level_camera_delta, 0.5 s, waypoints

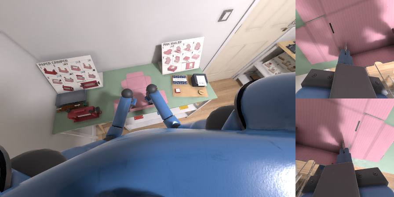R 25 814 362, -1 100 5, 76 -2 65, 3. L -138 814 326, -1 100 4, 97 2 -26, 2. Base. Camera 1668, 0 90 43, 100 0 0

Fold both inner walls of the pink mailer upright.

R523486510500561503527 L476486499502438497528 B500499500
